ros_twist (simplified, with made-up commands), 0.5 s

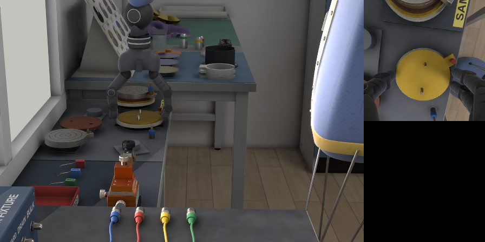R 625 -155 38, 0 -1 -100, -97 -25 0, 116, tips 0 -72 177, 15 66 178, -15 67 178. Camera 200 1361 512, 19 -93 -30, -98 -20 1

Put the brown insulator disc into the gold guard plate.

twist: {linear: {x: 0.000, y: 0.000, z: 0.000}, angular: {x: 0.00, y: 0.00, z: 0.00}}
gripper: {position: 0.127}
thumb: {thumb_x: 0.000, thumb_y: -0.006, thumb_z: 0.000}
index: {index_x: 0.000, index_y: 0.009, index_z: 0.000}
middle: {middle_x: 0.000, middle_y: 0.009, middle_z: 0.000}
